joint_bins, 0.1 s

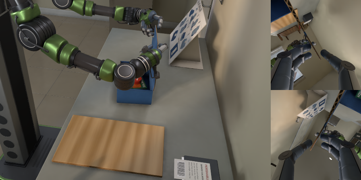R joints 11 16 65 114 -63 129, 637 -99 271, 16 98 -10, -83 7 -56, 21, tips 0 -18 146, 12 19 147, -12 20 147. L joints 7 4 80 120 -47 124, 618 79 273, 37 -92 -9, 79 26 56, 22, tips 0 20 146, 12 -20 147, -12 -18 147. Torso joints 817. Base. Camera 642 -1070 757, -6 81 -59, 99 13 7

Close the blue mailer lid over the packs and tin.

128 128 128 129 126 125 22 128 129 128 128 127 128 128 127 128 128 128 127 129 126 125 26 128 127 128 128 129 128 128 129 128 128 128 128 128
